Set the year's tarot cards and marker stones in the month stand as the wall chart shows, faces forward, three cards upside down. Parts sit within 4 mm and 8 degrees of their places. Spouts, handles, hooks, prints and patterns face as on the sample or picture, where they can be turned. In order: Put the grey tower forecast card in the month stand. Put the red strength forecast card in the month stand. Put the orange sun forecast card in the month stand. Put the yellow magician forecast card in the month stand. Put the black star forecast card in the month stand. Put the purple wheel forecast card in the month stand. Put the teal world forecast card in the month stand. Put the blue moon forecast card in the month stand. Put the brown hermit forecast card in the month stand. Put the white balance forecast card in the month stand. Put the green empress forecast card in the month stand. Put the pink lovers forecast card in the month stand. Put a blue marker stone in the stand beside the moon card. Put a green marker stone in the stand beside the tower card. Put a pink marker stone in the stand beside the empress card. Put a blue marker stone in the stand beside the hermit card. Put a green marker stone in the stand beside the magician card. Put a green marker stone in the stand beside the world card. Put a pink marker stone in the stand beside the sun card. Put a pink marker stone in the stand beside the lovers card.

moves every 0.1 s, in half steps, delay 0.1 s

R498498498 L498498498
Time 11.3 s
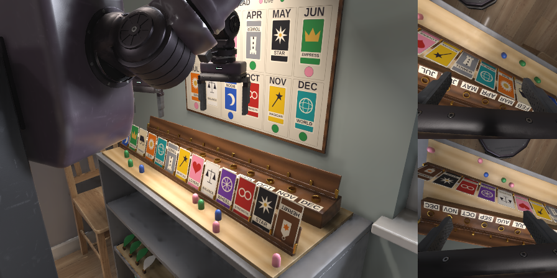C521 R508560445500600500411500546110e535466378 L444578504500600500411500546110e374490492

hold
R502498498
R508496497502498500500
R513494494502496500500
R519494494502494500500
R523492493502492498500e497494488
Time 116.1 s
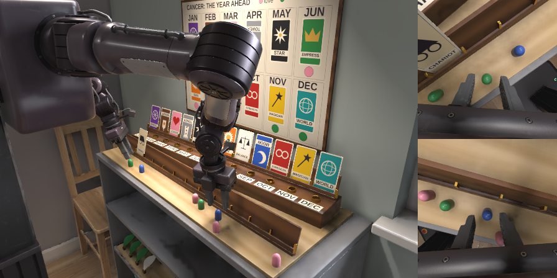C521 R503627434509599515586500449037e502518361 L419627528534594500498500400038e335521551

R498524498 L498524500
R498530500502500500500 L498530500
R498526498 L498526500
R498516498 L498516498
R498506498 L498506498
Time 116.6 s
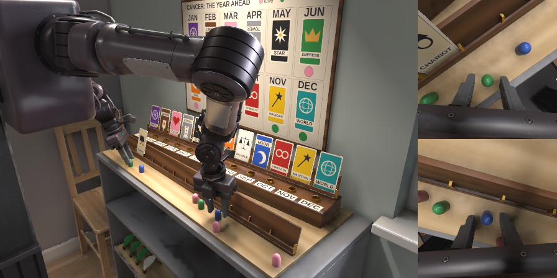C521 R503633434509598515586500449037e504519363 L419633528534594500498500400038e337523552

hold
hold
hold
R498500500500500500463 L500500500500500500462
hold
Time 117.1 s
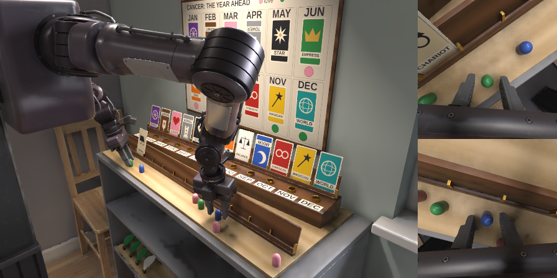C521 R502634434509598515586500449037e504520364 L419634528534594500498500400038e338524552

L498498498
hold
hold
hold
hold
hold
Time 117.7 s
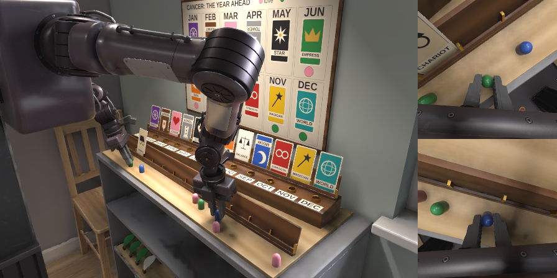C521 R502635434509598515586500449017e504520364 L419634528534594500498500400017e338524552

R500488500 L498486500
R500476500 L498470500
R498458498 L498446498
R496444496 L498426498
R498434498 L498414498
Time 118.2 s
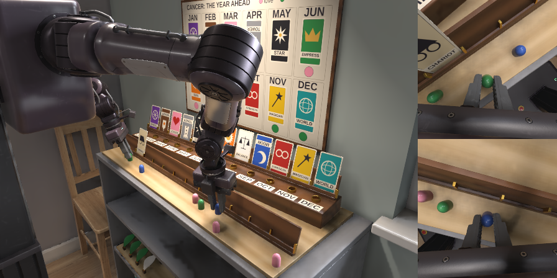C521 R503628435509598515586500449017e503519362 L419625528534594500498500400017e335521551

R502434502 L502412500
R517438522502492500500 L525424511500500496500e502476500
R531446547506482499500 L553446522499500492500e527478511
R548470569510476499500 L574474532499500490500
R557492582512472499500e532492555 L587496537499500488500
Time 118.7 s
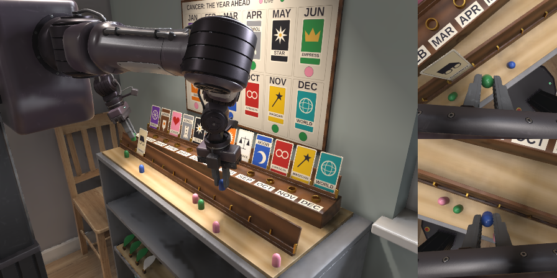C521 R507612441508598519590502456017e501515359 L426606531538593499498500400017e332514550

R560502586512470499500 L591504538500500486500
R560500584514470496500 L589504536500500486500
R555500582515470494500 L586502535500500486500
R555500582515470494500 L584504535500500486500
R553506577513472494500 L580512533501500488500
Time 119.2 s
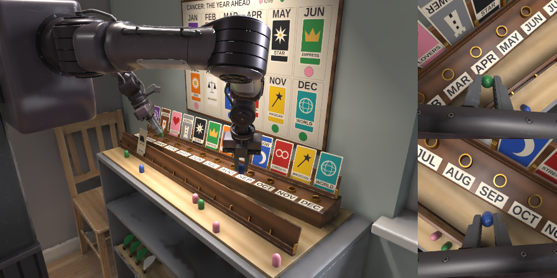C521 R524613465502595532599503484017e509515374 L451608542548588499498500400017e348516555

R545514565511478495500e515508563 L572522530501500488500e559514504
R527520539508486495500e509508543 L544532519
R510520515e505508528 L515538506
R498512500 L498530498
R496504496502500500500 L494518497
